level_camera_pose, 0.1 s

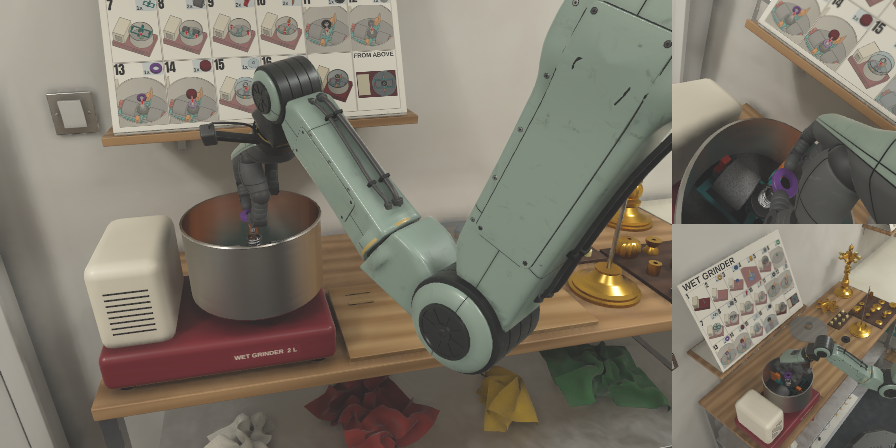R -146 335 735, -9 100 0, -35 -3 94, 17, tips 23 31 129, 23 80 130, 8 54 76, -13 52 68. Base. Camera 562, -1 43 90, 100 3 0
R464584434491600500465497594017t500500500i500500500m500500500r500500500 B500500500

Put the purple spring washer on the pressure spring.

R464587434491600500465497594002t500504498i501493497r500499500
